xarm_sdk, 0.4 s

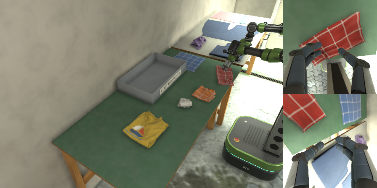R 414 -133 121, 62 9 -78, 78 -18 60, 30, tips 0 -24 145, 12 23 147, -12 23 147. L 385 72 91, 23 -7 -97, -17 -99 3, 42, tips 0 30 146, 12 -29 147, -12 -29 147. Base. Camera 31 1598 1004, 48 -61 -62, -80 -59 -4
right.set_servo_cartesian([413.9, -132.8, 120.6, 142.6, -10.4, 85.1])
right.set_gripper_position(203)
right.move_thumb(0.0, -24.3, 145.1)
right.move_index(11.5, 22.9, 146.7)
right.move_middle(-11.5, 23.1, 146.7)
left.set_servo_cartesian([385.4, 71.6, 91.0, 178.3, -13.6, -9.3])
left.set_gripper_position(285)
left.move_thumb(0.0, 30.4, 145.7)
left.move_index(11.5, -28.9, 146.6)
left.move_middle(-11.5, -29.2, 146.8)
base.move(0.0, 0.0, 0.0)

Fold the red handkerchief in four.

right.set_servo_cartesian([415.9, -140.1, 125.6, 144.0, -10.1, 83.1])
right.set_gripper_position(205)
right.move_thumb(0.0, -24.4, 145.0)
right.move_index(11.5, 23.2, 147.0)
right.move_middle(-11.5, 23.7, 146.9)
left.set_servo_cartesian([391.7, 61.0, 76.3, 178.1, -7.9, 4.8])
left.move_index(11.5, -29.0, 146.6)
left.move_middle(-11.5, -29.3, 146.7)
base.move(0.0, -0.2, 0.0)
